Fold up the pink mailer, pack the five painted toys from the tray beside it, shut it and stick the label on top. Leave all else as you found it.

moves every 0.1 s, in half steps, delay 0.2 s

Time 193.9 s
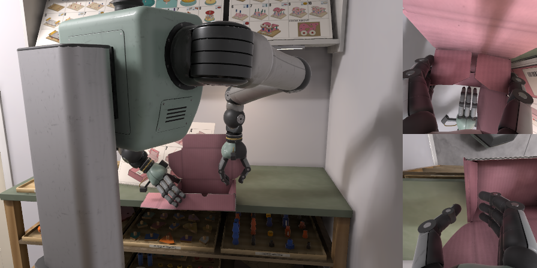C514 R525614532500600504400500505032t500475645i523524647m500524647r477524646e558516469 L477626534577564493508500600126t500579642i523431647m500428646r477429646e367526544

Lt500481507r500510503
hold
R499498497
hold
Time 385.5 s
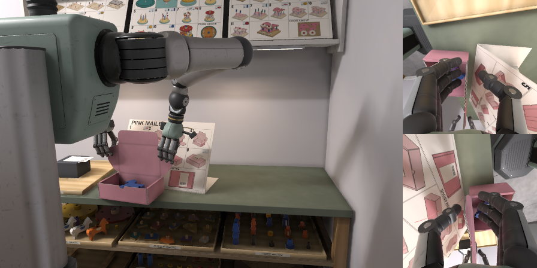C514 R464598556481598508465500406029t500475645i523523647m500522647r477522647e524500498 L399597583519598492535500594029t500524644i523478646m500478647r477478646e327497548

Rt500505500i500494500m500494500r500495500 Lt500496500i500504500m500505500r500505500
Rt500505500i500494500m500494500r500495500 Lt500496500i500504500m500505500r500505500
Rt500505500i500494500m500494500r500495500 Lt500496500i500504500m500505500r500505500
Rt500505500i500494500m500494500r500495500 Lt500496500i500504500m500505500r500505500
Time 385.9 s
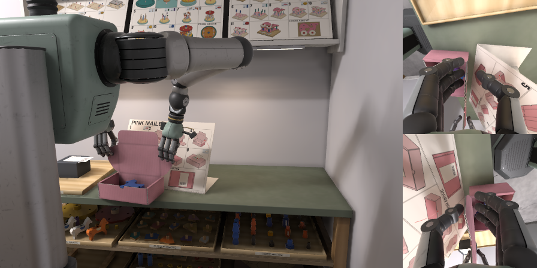C514 R464598556481598508465500406016t500481645i523515647m500514647r477516647e524500498 L399597583519598492535500594018t500520644i523482646m500484647r477484646e327497548

Rt500505500i500494500m500494500r500495500 Lt500496500i500504500m500506499r500505500
Rt500505500i500494500m500494500r500495500 Lt500496500i500504500m500506499r500505500
Rt500505500i500494499m500495499r500494500 Lt500496500i500504500m500505500r500505500
Rt500505500r500494500 Lt500496500i500504500m500505500r500505500
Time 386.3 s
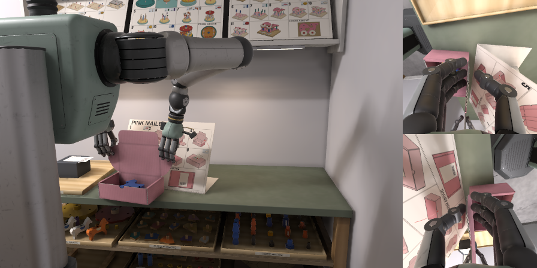C514 R464598556481598508465500406004t500486645i523509647m500508647r477511647e524500498 L399597583519598492535500594008t500516644i523487646m500490646r477489647e327497548

Rt500505498m500496498r500497498 Lt500496500i500504500m500505500r500505500
Rt500515492i500492496m500490495r500493496 Lt500496501i500504501r500504500
Rt500524485i500487493m500484492r500489493 Lt500501501i500504501m500501500r500501500
Rt500526484i500487493m500482491r500488494 Lt500499500i500500499m500501500r500502500
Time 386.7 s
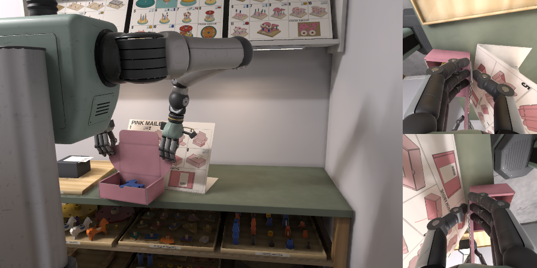C514 R464598556481598508465500406000t500490645i523503646m500506647r477506646e524500498 L399597583519598492535500593001t500512645i523491647m500494647r477493647e327497548

Rm500480490r500489495 Lt500489495i500505497m500507497r500507497
Rt500523486i500497499m500479490 Lt500478488i500510495m500513494r500512494
Rm500478489 Lt500472482i500513493m500517491r500516491
Rr500491496 Lt500474484i500510495r500515492
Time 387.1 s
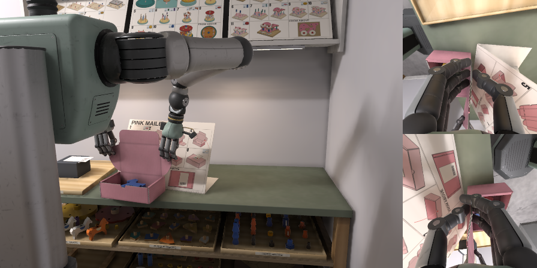C514 R464598556481598507465500406000t500493643i523491639m500508647r477503644e524500498 L399597583520598492536500593000t500510644i523497645m500494647r477495646e328497548

Li500506497m500520490r500515493
Lt500477486
Li500501500
hold
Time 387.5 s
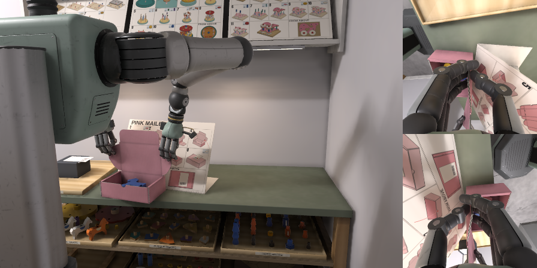C514 R464598556481598507465500406000t500493643i523491640m500508647r477503645e524500498 L399597582519598492536500593000t500507643i523507640m500493647r477497646e328497548

hold
Rm500477488r500492496
hold
R499498494498512502500 L497498493498488500500
R492498486495532503500 L497498485496466501500
R489498480493546503500 L496498479494452501500m500522489r500514493
R487498479493550505500 L496498477492450501500
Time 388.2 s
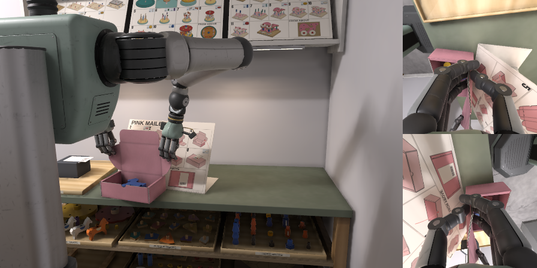C514 R463598555480598508450497413000t500493643i523491640m500507647r477503645e525501498 L399597581520598493520503598000t500507643i523507640m500493647r477496646e326498548

R485498481495550505500 L496498477492448501500
R487500483495550505500 L500500478492448501500
R487500483495552507500 L502498478490450500500
R484500485494552509500t500521487m500476487 L504498478490448498500
